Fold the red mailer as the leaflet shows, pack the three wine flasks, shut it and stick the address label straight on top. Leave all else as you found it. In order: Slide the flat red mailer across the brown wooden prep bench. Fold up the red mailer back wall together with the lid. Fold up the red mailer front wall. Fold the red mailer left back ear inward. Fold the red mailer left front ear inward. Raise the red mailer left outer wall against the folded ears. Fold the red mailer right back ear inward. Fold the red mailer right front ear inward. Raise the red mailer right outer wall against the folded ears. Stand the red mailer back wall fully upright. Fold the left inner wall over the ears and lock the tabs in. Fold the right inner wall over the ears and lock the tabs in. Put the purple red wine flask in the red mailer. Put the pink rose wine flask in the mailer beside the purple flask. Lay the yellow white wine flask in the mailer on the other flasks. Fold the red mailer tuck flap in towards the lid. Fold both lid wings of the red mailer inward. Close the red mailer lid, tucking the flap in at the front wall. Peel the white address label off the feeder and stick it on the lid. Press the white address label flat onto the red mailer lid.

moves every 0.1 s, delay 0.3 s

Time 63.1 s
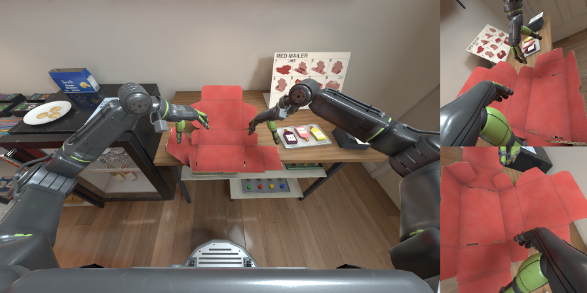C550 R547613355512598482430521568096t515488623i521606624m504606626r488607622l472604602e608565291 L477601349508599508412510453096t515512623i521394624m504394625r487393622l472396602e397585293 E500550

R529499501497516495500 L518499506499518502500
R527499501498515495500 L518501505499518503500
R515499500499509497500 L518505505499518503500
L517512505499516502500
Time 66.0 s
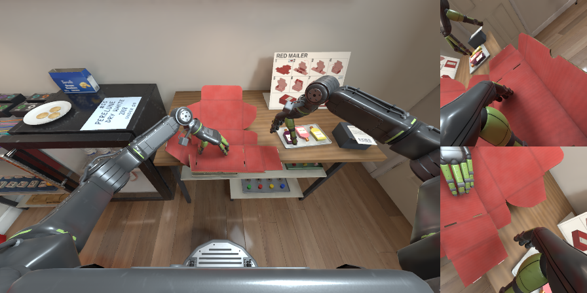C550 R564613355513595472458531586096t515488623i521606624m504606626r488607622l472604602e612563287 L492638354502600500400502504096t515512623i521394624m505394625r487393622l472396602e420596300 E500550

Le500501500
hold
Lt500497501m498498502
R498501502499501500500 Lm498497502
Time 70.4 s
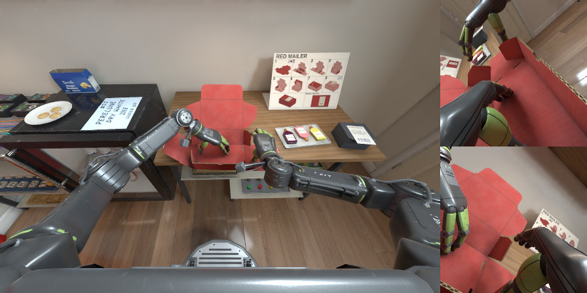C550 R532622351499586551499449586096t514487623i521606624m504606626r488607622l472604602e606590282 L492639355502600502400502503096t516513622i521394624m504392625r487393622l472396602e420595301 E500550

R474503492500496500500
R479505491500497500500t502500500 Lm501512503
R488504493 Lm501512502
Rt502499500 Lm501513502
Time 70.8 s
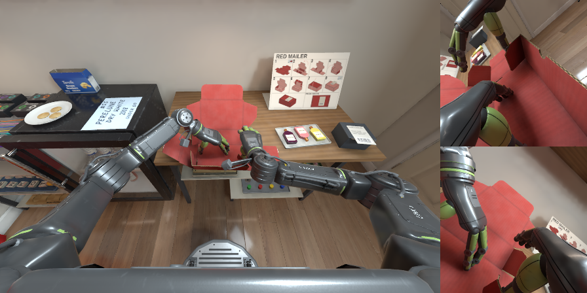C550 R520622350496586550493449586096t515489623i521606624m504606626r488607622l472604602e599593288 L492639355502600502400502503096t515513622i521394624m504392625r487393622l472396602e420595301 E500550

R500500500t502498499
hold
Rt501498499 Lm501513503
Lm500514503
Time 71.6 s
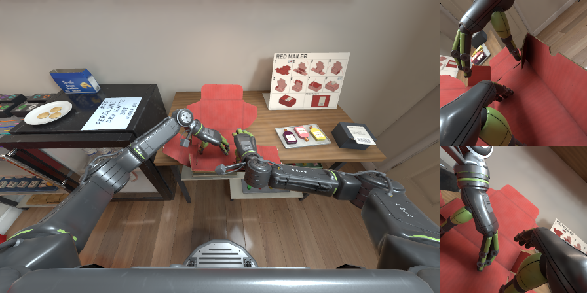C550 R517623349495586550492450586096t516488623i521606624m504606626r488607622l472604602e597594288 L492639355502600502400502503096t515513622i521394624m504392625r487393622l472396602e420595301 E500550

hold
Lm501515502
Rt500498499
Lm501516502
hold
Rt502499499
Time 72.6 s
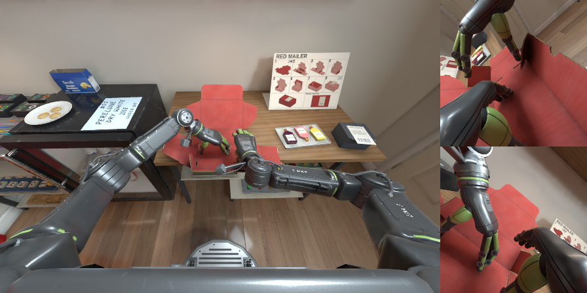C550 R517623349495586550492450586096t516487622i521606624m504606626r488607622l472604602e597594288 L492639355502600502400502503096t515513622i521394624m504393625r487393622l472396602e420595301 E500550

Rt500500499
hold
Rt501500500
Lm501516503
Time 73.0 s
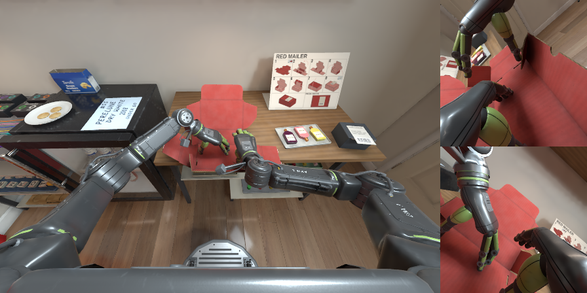C550 R517623349495586550492450586096t516487623i521606624m504606626r488607622l472604602e597594288 L492639355502600502400502503096t515513622i521394624m504393625r487393622l472396602e420595301 E500550

hold
Rt504499500 Lm501517503
hold
Rt502499499
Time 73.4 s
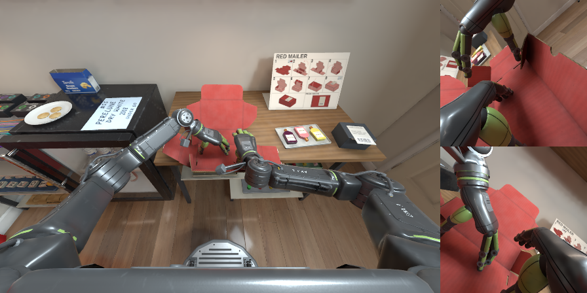C550 R517623349495586550492450586096t516488623i521606624m504606626r488607622l472604602e597594288 L492639355502600502400502503096t515513622i521394624m504393625r487393622l472396602e420595301 E500550

hold
Rt501500500 Lm501516502
Rt502500500
R501499500t501501500 Lt497495500
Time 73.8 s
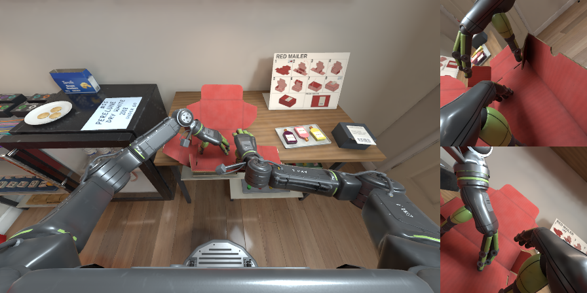C550 R517623349495586550492450586096t518487622i521606624m504606626r488607622l472604602e597594288 L493639355503600502400503503096t515513622i521394624m504393625r487393622l472396602e420595301 E500550

R516498500500501500500t501501500
R534496501501503500500
R543495500502505501500t499500500e532486479
R545495499502505501500t499499501e531483478 Lt495494501
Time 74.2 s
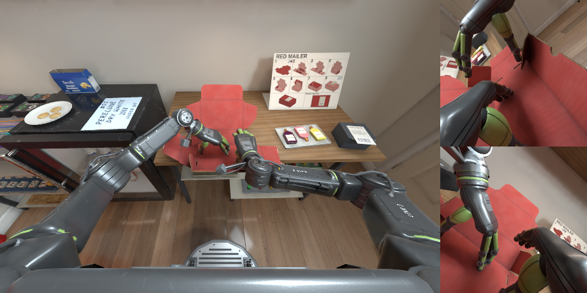C550 R520623349496586550492450586096t519489623i521606624m504606626r488607622l472604602e599594287 L493639355502600502400502503096t515513622i521394624m504393625r487393622l472396602e420595301 E500550

R544499495504506500500t498499500e529487473 Lt498495501m501516502
R542504489507506499500e525493468
R538512481510507499500t497499500e521499466
R534519474513507500500e515504466
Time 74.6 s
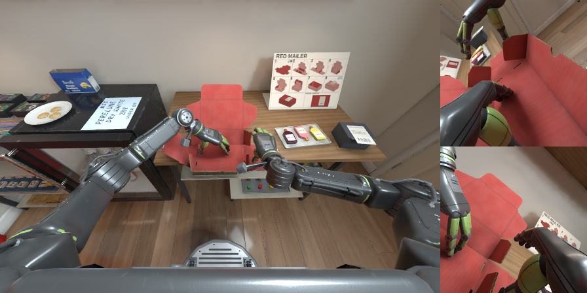C550 R539621348499584554499446584096t518488623i521606624m504606626r488607622l472604602e612587276 L493639355502600502400502503096t514513622i521394624m504394625r487393622l472396602e420595301 E500550

R529522475514507499500e510507471 Lt499495501m501515502
R525524480512506499500
R517526495508503499500
R508526509 Lm501514502
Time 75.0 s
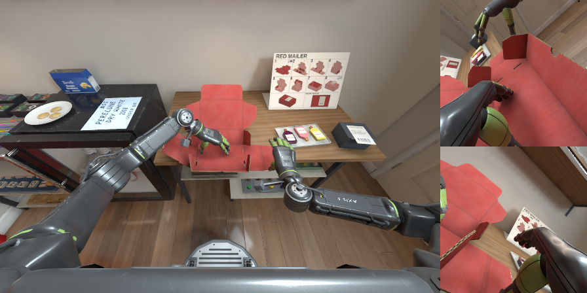C550 R555628338506573568507432573096t515487623i521606624m504606626r488607622l472604602e619588262 L492639355502600502400502503096t514513622i521394624m504394625r487393622l472396602e420595301 E500550

R503517519 Lt500495501
R500505523
R497486517
R495468508e504488507 Lm502514503
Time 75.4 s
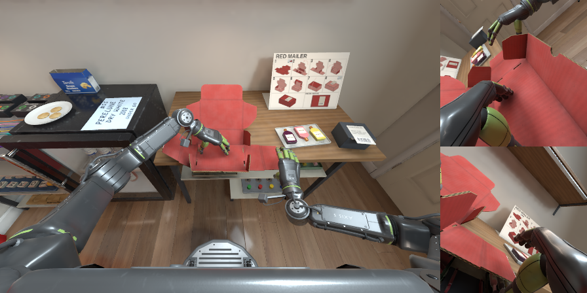C550 R561638340508568573508426567096t515487623i521606624m504606626r488607622l472604602e618592260 L492639355502600502400502503096t514512622i521394624m504394625r487393622l472396602e420595301 E500550

R488459504498501501500e504487509
R481458504496501501500t501503501e499491513
R474461505495500500500e493496519
R468466506494500500500t502504502 Lt500496501m501513502
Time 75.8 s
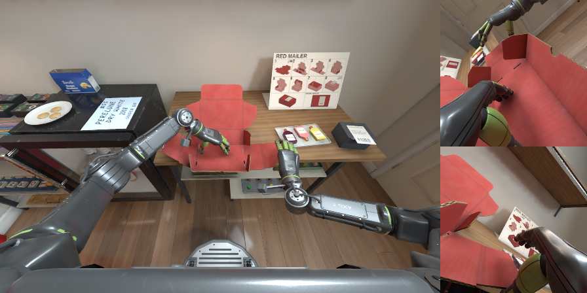C550 R558627345508569572509428568096t514485622i521606624m504606626r488607622l472604602e618589263 L492638355502600502400502503096t514512622i521394624m504394625r487393622l472396602e420595301 E500550

R463472508492500501500t503505502
R460478511491500501500t503506502
R459485513491500501500t503507502e466507539 Lm502513502
R459492514491500501500t502505502e464505537 Lt501495501
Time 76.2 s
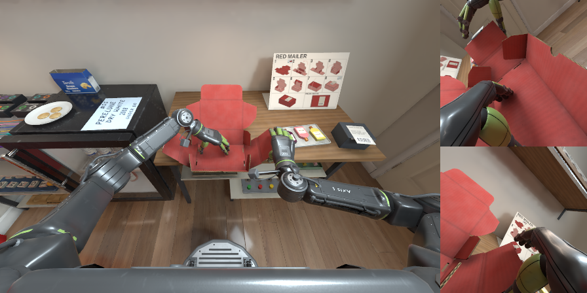C550 R546613347507576565509435575096t514484622i521606624m504606626r488607622l472604602e613589274 L492639356503600502400502503096t514512622i521394624m503394625r487393622l472396602e420595301 E500550

R464499513493500500500e465506529
R468505510495500500500e469507521
R471507508495500501500t502501500 Lm502513502
R472508507496500501500t503500500
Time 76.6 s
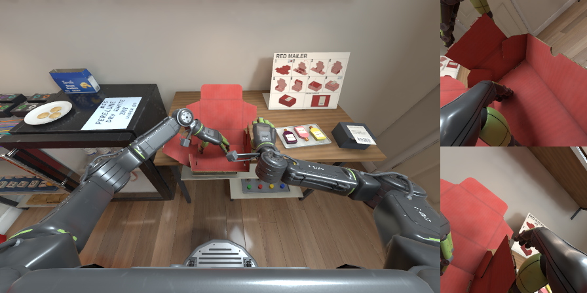C550 R530610352506583555510445583096t515490624i521606624m504606626r488607622l472604602e598592288 L493638355502600502400502503096t515512622i521394624m504394625r487393622l472396602e420595301 E500550

R481505505498500501500
R493502502t510502501 Lm501512502
R513498496t512502501
R531495490t513502501e531492484
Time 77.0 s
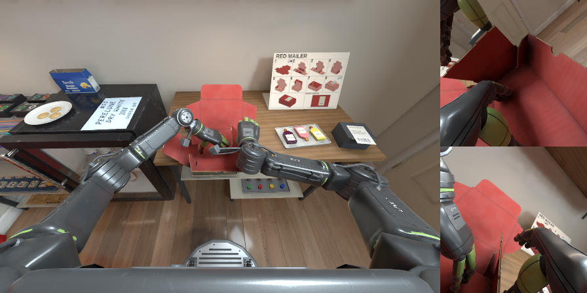C550 R519613354506587550510450586096t508488622i521606624m504606626r488607622l472604602e588594294 L492638355502600502400502503096t515512622i521394624m504394625r487393622l472396602e420595301 E500550

R540495488500501500500e538488479
R540497488e537488475
R537503489501500500500e534490472
R533508491t499499500e531491471
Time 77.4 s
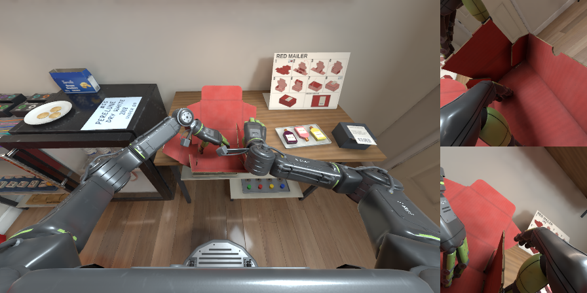C550 R530611351506587550510450586096t520491623i521606624m504606626r488607622l472604602e599591288 L493638355502600502400502504096t515512622i521394624m504394625r487393622l472396602e420595301 E500550

R530511493501500500500t496498500e525492473
R526512495501501500500t494498500e521492476 Lt501496501
R523514495e517492479
R519515495
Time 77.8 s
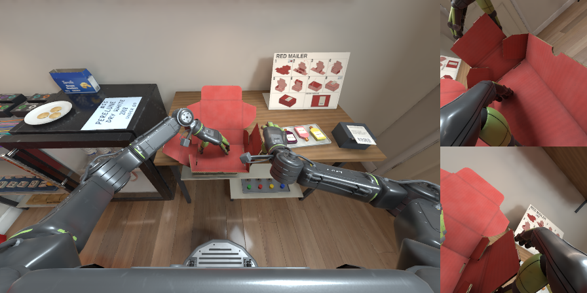C550 R546614347505586551510449585096t520489623i521606624m504606626r488607622l472604602e613587276 L492638355502600502400502504096t515512622i521394624m504394625r487393622l472396602e420595301 E500550

R511510497t499500500
hold
hold
R499499501
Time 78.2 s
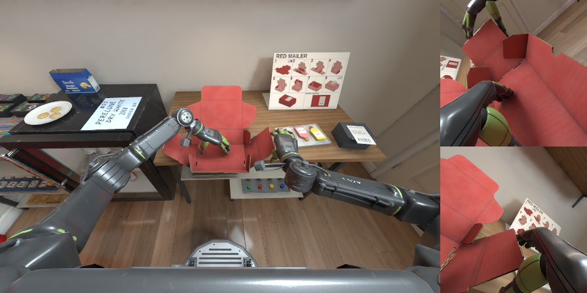C550 R554620345506586551511448585096t515488623i521606624m504606626r488607622l472604602e618584268 L492638355502600502400502504096t515512622i521394624m504394625r487393622l472396602e420595301 E500550

hold
Lm502511503
hold
hold
hold
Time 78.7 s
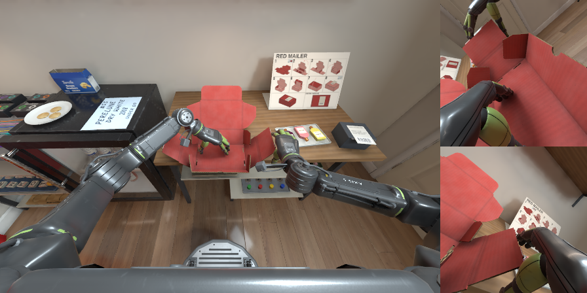C550 R554620345506586551511449585096t515488623i521606624m504606626r488607622l472604602e618584268 L492638355502600502400502503096t515512622i521394624m504394625r487393622l472396602e420595301 E500550

Lm501511502
Lt501496501
hold
hold
hold
hold
hold
hold
hold
Lt502496501
hold
hold
Lm501510502
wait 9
R505492487498498499500t500508502i500487502m500492500r500492500l500494503
R511485476496495499500t500512501i500483501m500488499r500488500l500491505 Lm500510502
R507483482493491498500t500512501i500486501m500489500r500489500l500493504
R499484495489488497500t500510500i500489500m500488500r500489500l500495502
R495484502487486497500t500511500i500488500m500488500r500488500l500491503
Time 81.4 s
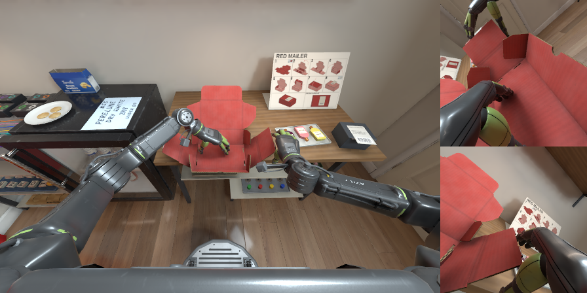C550 R556618341505587550508450586092t515493624i521598625m504601626r488601622l472601604e622580263 L492638355502600502400502504096t515512622i521394624m504394625r487393622l472396602e420595301 E500550

R494485504487486498500t500511500i500489500m500488500r500489500l500492502 Lm501509502
R494485504487486498500t500510500i500488500m500488500r500488500l500483502
R493485503487486497500t500509500i500489500m500488500r500488500 Lm501509502
R493485503488485497500t500509500i500494500m500489500r500488500l500489500
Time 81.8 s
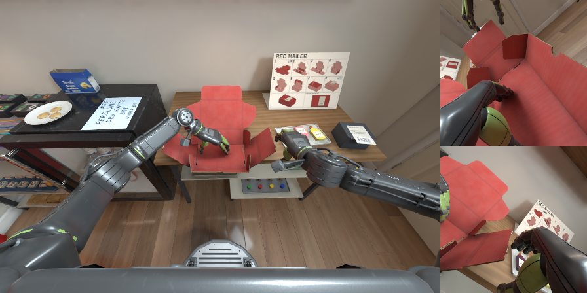C550 R556611338501594535490465593060t515507625i521580625m504585625r488586622l472591608e626570262 L492638355502600502400502504096t515512622i521394624m503394625r487393622l472396602e420595301 E500550

R492487504489484497500t500509500i500497500m500495500r500495500l500497500
R491489505491484497500t500502499i500497499r500496500l500495500
R491490505492483497500t501514497i500491498m500495499 Lm502509502
R491492506494482497500t500505499i500498499m500498499
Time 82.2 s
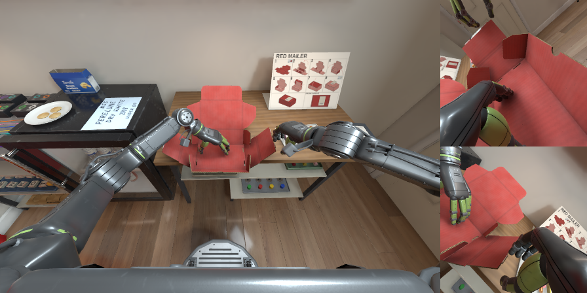C550 R553605339499598517468483593036t515519625i521569626m504571625r488571622l472575609e625565266 L492638355502600502400502504096t515512622i521394624m504394625r487393622l472396602e420595301 E500550

R490494508496482497500t501514497i500495499m500496499
R490497509498481497500t499496501i500505501m500501500
R490499509500481498500m500501501e492499513 Lm501509502
R489499509501481498500t499493502m500502501e492499513
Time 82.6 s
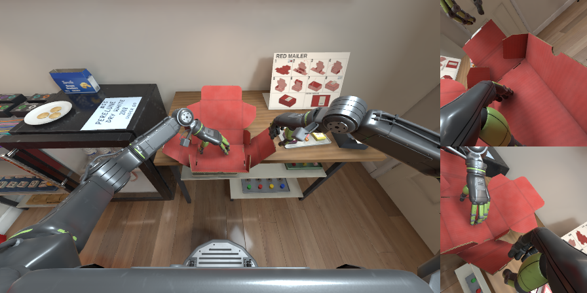C550 R550601341500600507444494583022t516529623i521564624m504567625r488569622l472571610e622564273 L492638355502600502400502504096t515512622i521394624m504394625r487393622l472396602e420595301 E500550

R489501510502481498500e492501513
R490502510503481498500
R490501510504481498500
R490501510504481499500
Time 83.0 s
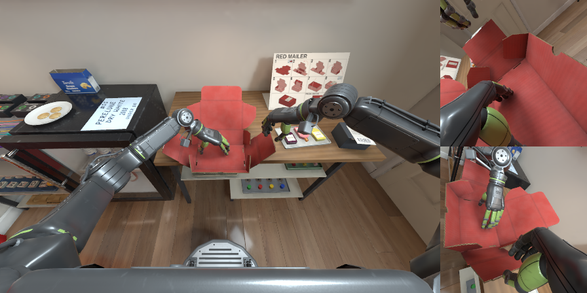C550 R546601345501600506423497563027t515525624i521568625m504568625r488569622l472571610e618564279 L492639355502600502400502504096t515512622i521394624m504394625r487393622l472396602e420595301 E500550

R490502510503482499500
R490501510503482498500
R490501510503481498500
R490501511503481498500
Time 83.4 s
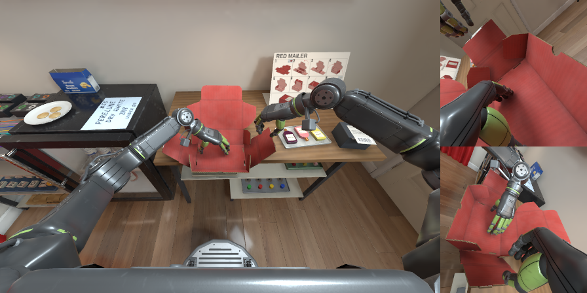C550 R542602350500599512408496539028t515525624i521568625m504568625r488569622l472571610e614566285 L492638355502600502400502504096t515512622i521394624m504394625r487393622l472396602e420595301 E500550

R490502511503481498500
R489503510504481499500 Lm500509503
R490505510504482499500
R491512510503483498500
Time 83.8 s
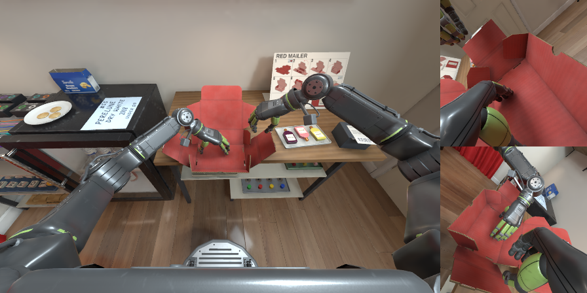C550 R538603355499599516401497511028t515525624i521568625m504568625r488569622l472571610e607567292 L492638355502600502400502504096t515512622i521394624m504394625r487393622l472396602e420595301 E500550

R491520510502485498500
R493526508501491499500
R496529506e493509502
R498528504
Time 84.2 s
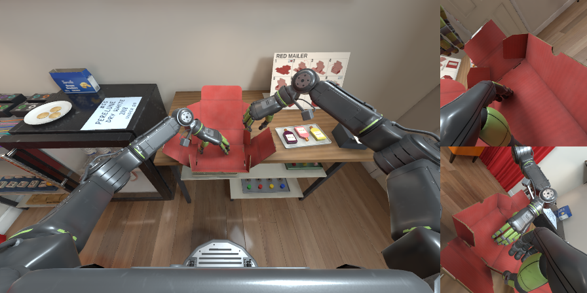C550 R534607360496598520401499484028t515525624i521568625m504568625r488569622l472571610e598570298 L492638355502600502400502504096t515511622i521394624m504393625r487393622l472396602e420595301 E500550

R499525503
R499521503 Lm501509502
R499517503
R499515503
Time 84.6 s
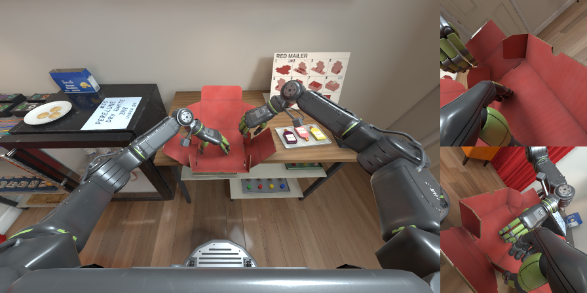C550 R533619363495598520402500479028t515525624i521568625m504568625r488569622l472571610e596575299 L492638355502600502400502504096t515511622i521394624m504393626r487393622l472396602e420595301 E500550

R499513502
R499508501
hold
hold
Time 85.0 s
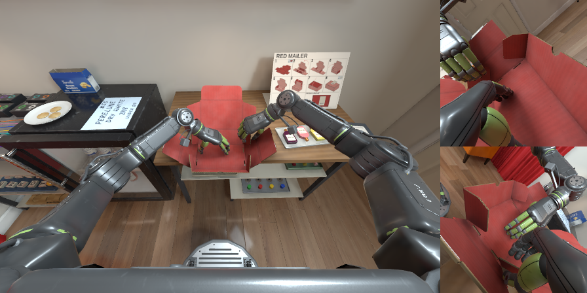C550 R532627364495598520402500479028t515525624i521568625m504568625r488569622l472571610e594578299 L492638355502600502400502504096t515511622i521394624m504393625r487393622l472396602e420595301 E500550

R500499500
hold
hold
hold
R500499500
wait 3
Lm500509501
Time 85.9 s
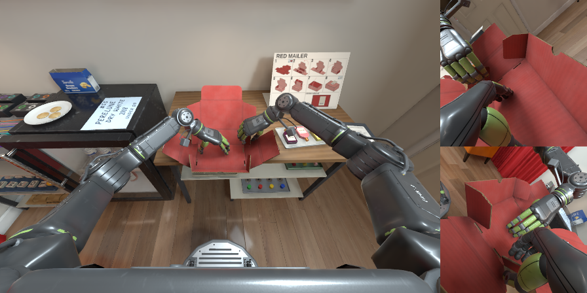C550 R532629364495598520402500479028t515525624i521568625m504568625r488569622l472571610e593578299 L492638355502600502400502504096t515511622i521394624m504393625r487393622l472396602e420595301 E500550

hold
Rt500506500i500496500m500495500r500495500l500494500
hold
Rt500505500i500496500m500495500r500494500l501494500
Rt500504500i500496500m500495500r500494500l501493500 Lm501510503
Rt500504500i500496500m500495500r500494500l500494500
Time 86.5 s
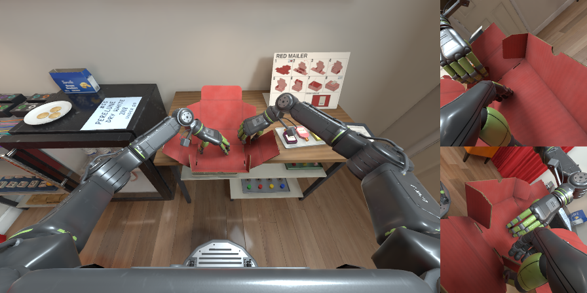C550 R532629364495598520402500479020t515530624i521565625m504565625r488565622l472566610e593578299 L492638355502600502400501504096t515511622i521394624m504393624r487393622l472396602e420595301 E500550

Rt500504500i500496500m500495500r500494500l500494499
Rt500505500i500496500m500495500r500494500l500494499
Rt500505500i500496500m500495500r500494500l500494500
Rt500505500i500496500m500494500r500495500
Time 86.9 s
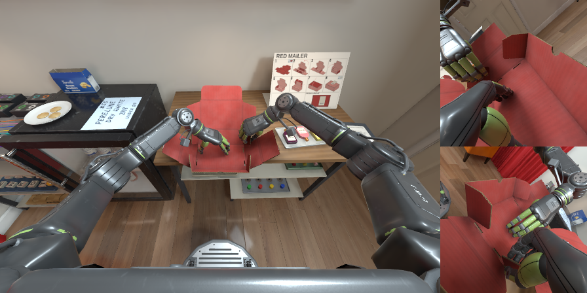C550 R532629364495598520402500479010t515534624i521560625m504559626r488558622l472558609e593578299 L492638355502600502400502504096t515511622i521394624m504393625r487393622l472396602e420595301 E500550

Rt500505500i500495500m500495500
R498500497500501500500t500500499i500495500m500499499r500499499
R496503492500505500500t500500499i500495500m500500499
R494506487500508500500t501514496i500496498m500495498r500498499l500497500
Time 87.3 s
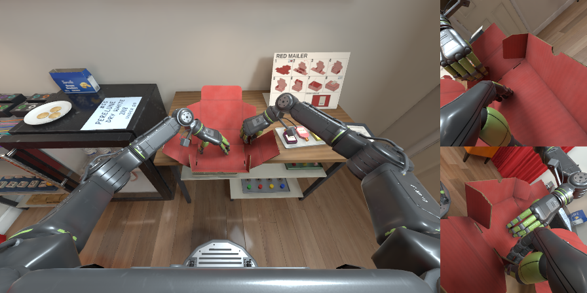C550 R532628364495598520402500479001t515538625i521555625m504554626r488552622l472553609e593578299 L492638355502600502400502504096t515511622i521394624m504393625r487393622l472396602e420595301 E500550

R494507485500509500500t503528489i499491495m500492497r500498499
R494509487500509500500t505538481i499486492m501489495r501496498
R495512489499509500500t506536481i499485492m501488494r501495498l501497499
R496514490499508500500t506535482 Lm501510503
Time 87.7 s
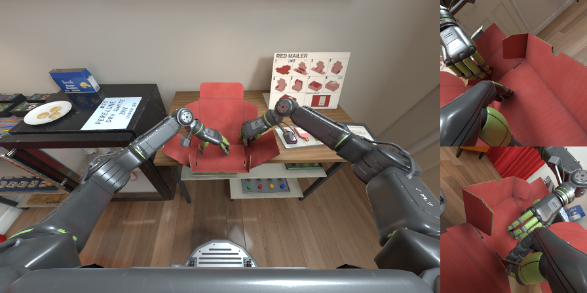C550 R530630360497598521401500488000t514539625i521553625m504553626r487552622l472551610e598580296 L492638355502600502400502504096t515511622i521394624m504393625r487393622l472396602e420595301 E500550

R498515492499507500500i498484492r500496498
R499515494498506500500e502502497
Rl500498499
R502507498
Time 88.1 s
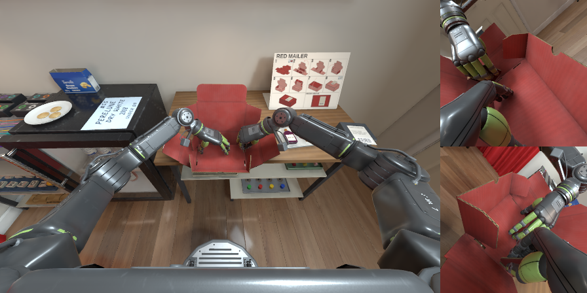C550 R528633357499597523400499499000t514541624i521553625m503552625r488551621l472550610e600582293 L493638355502600502400502504096t515511622i521394624m504393625r487393622l472396602e421595301 E500550

Lm501511502
hold
Rt507535482r501498500
hold
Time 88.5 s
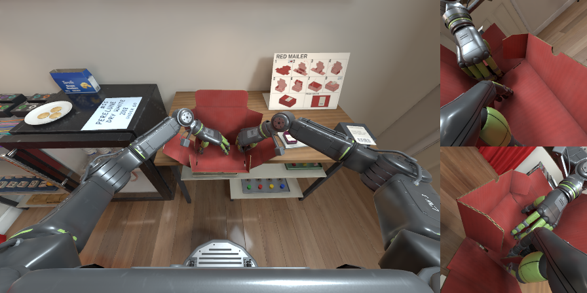C550 R527635356500597523400499502000t514541624i522553625m503552625r487551621l472550609e601581293 L493639355502600502400502504096t515511622i521394624m504393625r487393622l472396602e421595301 E500550

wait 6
Rt508534482i498483492m502488494r500497499l499499500
hold
R503506499
hold
hold
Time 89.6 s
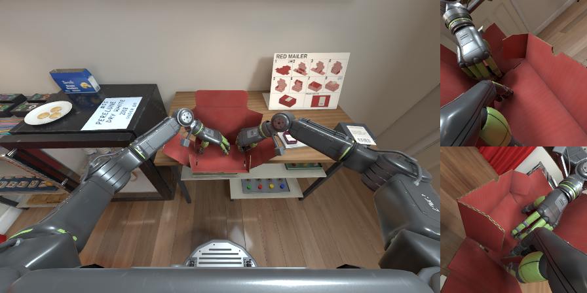C550 R527635356499597523400499502000t513541624i517553624m501552625r487552622l471550609e601582293 L493639355502600502400502504096t515511622i521394624m504393625r487393622l472396602e421595301 E500550

R503505500498501499500
Rm504487493l499499499 Lt503497501m501511501
hold
hold
Lm501511502
